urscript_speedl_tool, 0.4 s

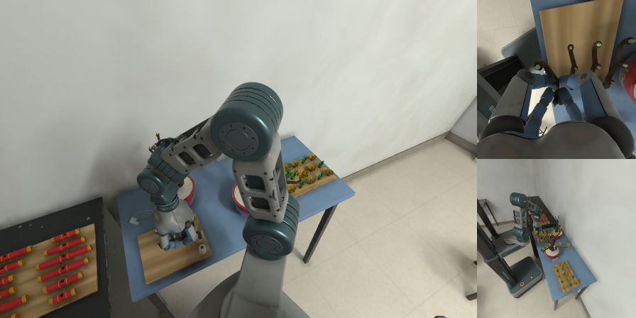R -177 663 339, 5 99 -9, 43 6 90, 16, tips 0 -18 156, 17 0 156, 0 18 156, -18 0 156. Base. Head -45 44. Camera 789, 0 69 72, 100 0 0

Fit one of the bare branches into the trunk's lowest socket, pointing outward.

speedl(in_tool([0.036, 0.102, -0.099, -0.10, 0.07, -1.34]), a=5)
rq_move(252)
set_thumb([0.000, 0.000, 0.000])
set_index([0.000, 0.000, 0.000])
set_middle([0.000, 0.000, 0.000])
set_ring([0.000, 0.000, 0.000])
set_base([0.000, 0.000, 0.000])
set_head([0.00, 0.00])
